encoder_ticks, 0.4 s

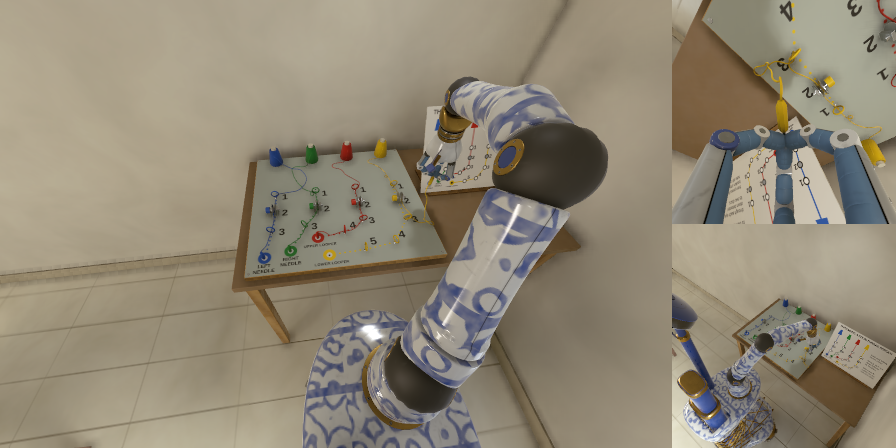R joints 44 27 30 84 -20 63 -28, 552 -220 946, 15 -12 -98, 94 32 10, 0, tips 0 -7 133, 7 4 133, -6 4 132. Torso joints 409. Base. Head -6 51. Camera 15 142 1427, 62 -7 -78, -11 -99 0
2545,2358,2392,2999,1823,2766,1730,0,0,-7,133,7,4,133,-6,4,132,409,0,0,2048,1974,2633

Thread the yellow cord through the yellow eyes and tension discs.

2519,2328,2390,3024,1828,2776,1784,0,0,-4,131,3,2,130,-3,1,130,409,0,0,2048,1975,2633
